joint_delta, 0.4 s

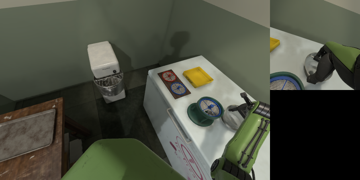R joints 32 14 81 -72 42, 672 -291 179, 22 18 -96, 77 -63 6, 43, tips 15 6 124, 15 83 125, 6 44 74, -10 40 66. Torso joints 856. Base. Camera 107 43 735, 45 34 -83, 60 -80 0

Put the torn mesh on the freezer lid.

R451423635368599488t500511499i500492499m500500500r500500500
